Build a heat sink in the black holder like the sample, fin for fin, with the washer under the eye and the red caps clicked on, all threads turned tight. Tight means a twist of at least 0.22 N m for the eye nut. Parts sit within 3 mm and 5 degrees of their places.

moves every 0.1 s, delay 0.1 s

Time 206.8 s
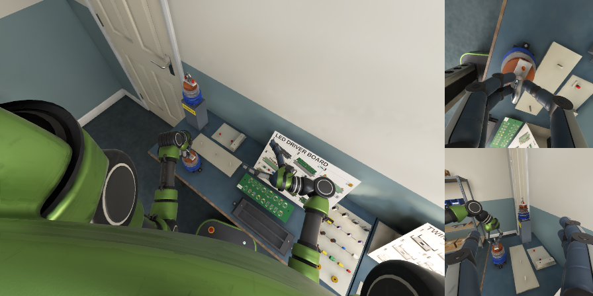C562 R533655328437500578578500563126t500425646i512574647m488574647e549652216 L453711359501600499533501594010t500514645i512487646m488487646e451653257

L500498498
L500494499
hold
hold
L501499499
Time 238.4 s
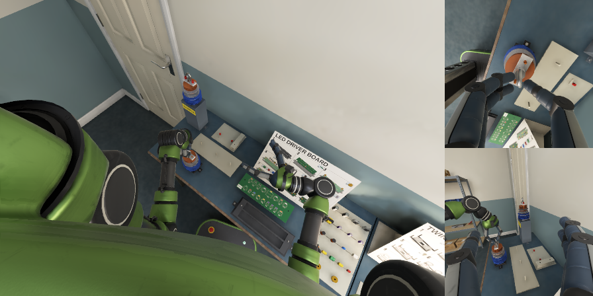C562 R533655328437500578578500563126t500425646i512574647m488574647e549652216 L455707357500600499530501595014t500516645i512485646m488485646e451653255

L499502498494550505500
L499500498493563507500
L500499498492570510500
L500500497492574513500t500499500i500500501
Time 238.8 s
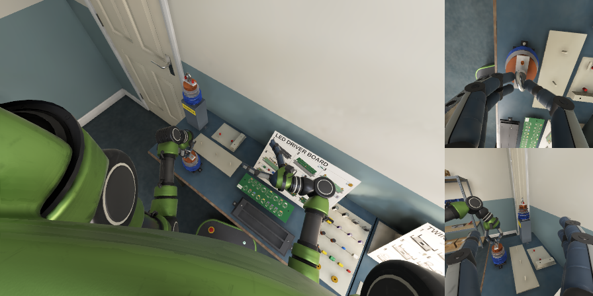C562 R533655328437500578578500563126t500425646i512574647m488574647e549652216 L454708357494600495567508574015t500517645i512485646m488485646e451653260

L500500496494575516500
L500500495497576518500t500498500
L499499495500575519500
L498499495504575518500i500502499
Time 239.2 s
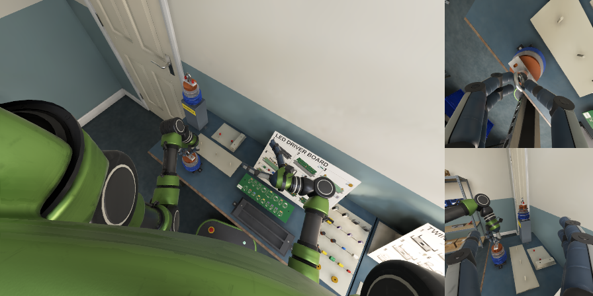C562 R533655328437500578578500563126t500425646i512574647m488574647e549652216 L453708356475597501597525505016t500517646i512483647m488485646e451653268

L497499496506575516500
L496499496508575512500t500498499i500503499
L495499497509575509500i500503499
L494500498508575505500t500497499
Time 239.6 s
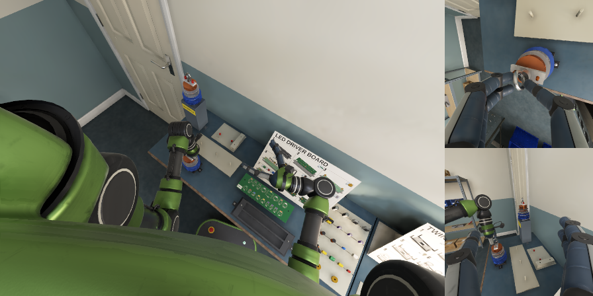C562 R533655328437500578578500563126t500425646i512574647m488574647e549652216 L452708356470591530567542439016t500517646i512484647m488485646e450653264

L494499500506575503500
L495499502502574502500i500503499
L496499503499571502500
L497500503498559502500
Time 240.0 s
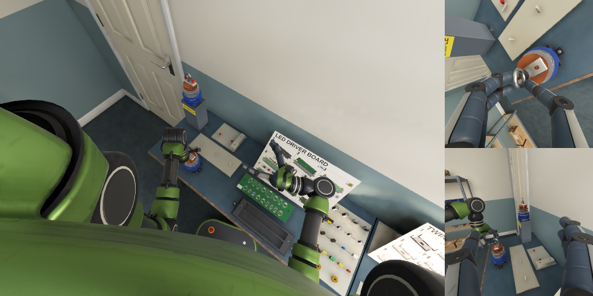C562 R533655328437500578578500563126t500425646i512574647m488574647e549652217 L451708357499587550503550413015t500516645i512484647m488485646e451653258

L498500502497544501500
L499500500498527501500
L500499499i500504498
hold
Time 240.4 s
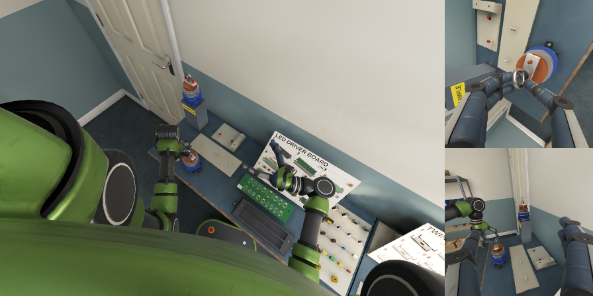C562 R533655328437500578578500563126t500425646i512574647m488574647e549652216 L451708358523588542458548423014t500516645i512484647m488485646e451653262

hold
hold
Li500505499
L500499499500499500500
L500500498501493500500
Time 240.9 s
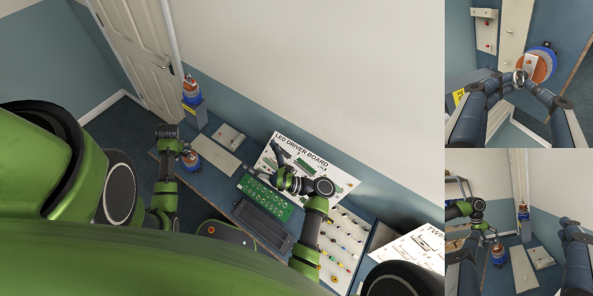C562 R533655328437500578578500563126t500425646i512574647m488574647e549652216 L451708358525588540454547425014t500516645i512484647m488485646e451653262

L500499496502484499500
L502496495503467499500i500505498
L503492494503451499500t500499500
L505486494501438499500
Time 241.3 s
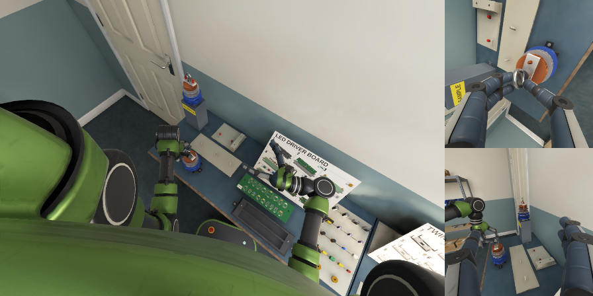C562 R533655328437500578578500563126t500425646i512574647m488574647e549652216 L451708357519587545465548420013t500515645i512485647m488485646e451653260

L505481494499430499500t500501500
L506481496496426498500
L506483498493424496500i500498501
L505489499490424493500t500501500i500497501
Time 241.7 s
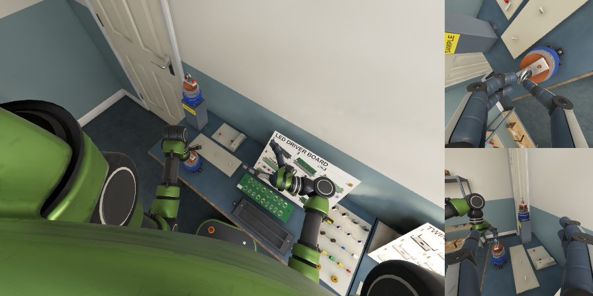C562 R533655328437500578578500563126t500425646i512574647m488574647e549652217 L452703357487587547523549416011t500515645i512489645m488485646e450653259

L504493500490424489500i500497501
L503497501490424485500i500498501
L503498501493424482500
L503498501496424480500
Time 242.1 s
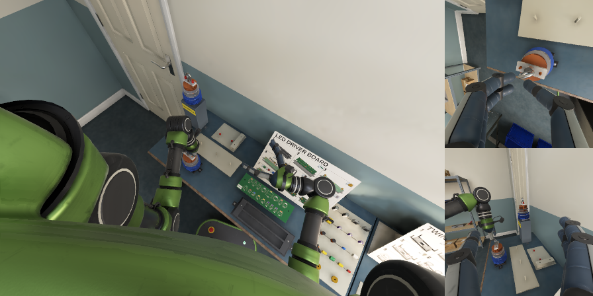C562 R533655328437500578578500563126t500425646i512574647m488574647e549652216 L453701356468593519582538456014t500516645i512486646m488485646e451653268

L502498501500424480500
L501498501504424481500
L501499500507424483500
L501499500509426487500
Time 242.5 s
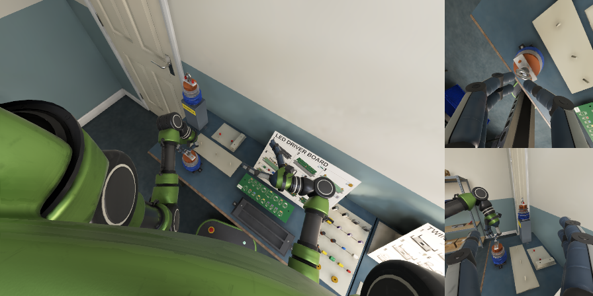C562 R533655328437500578578500563126t500425646i512574647m488574647e549652216 L454701356482598495593518530014t500516645i512485647m488485646e451653268

L501500500510430490500
L501504501508443494500
L501510501507458496500
L500518500504474498500
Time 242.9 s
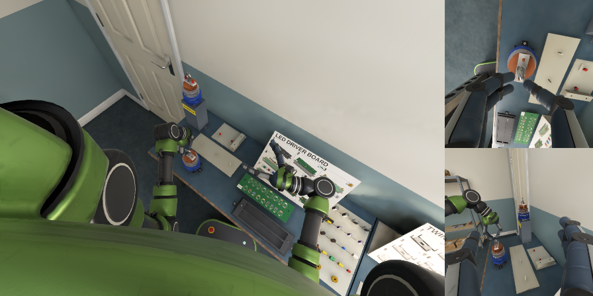C562 R533655328437500578578500563126t500425646i512574647m488574647e549652216 L454701357498600496548504587014t500516645i512485647m488485646e451653258

L500522499502488500500
L500519499500502501500
L500512499499516501500
L500506499497534502500
